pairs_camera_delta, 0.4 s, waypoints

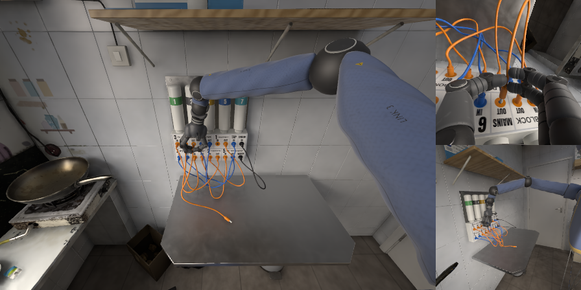R -138 32 861, -24 77 59, -95 -7 -29, 0, tips 0 -14 159, 15 8 161, -15 8 160. Base. Head 7 31. Camera 772, 0 -86 -52

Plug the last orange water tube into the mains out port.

position x=-4 y=+3 z=+18 grip=+1 thumb thumb_x=+0 thumb_y=+4 thumb_z=-2 index index_x=+0 index_y=-4 index_z=-2 middle middle_x=+0 middle_y=-3 middle_z=-2 | base forward=+0 left=+0 turn_left=+0.0 | head pan=-0.1 tilt=+0.1
